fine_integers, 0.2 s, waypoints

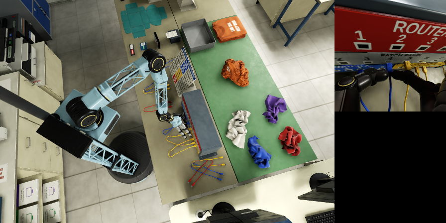R 449 -480 116, 30 -64 -71, -80 -57 18, 6, tips 0 -16 158, 30 127 155, 0 13 162, -30 121 161. Camera -26 -639 1659, 30 22 -93, 48 -88 -5
44897,-48011,11628,22835,-10688,7958,616,0,-1621,15798,3034,12660,15517,0,1325,16160,-3034,12058,16061

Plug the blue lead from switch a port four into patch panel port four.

45733,-48852,11492,22821,-10669,8002,0,0,-487,15120,3034,12605,15559,0,-654,14923,-3034,12535,15594
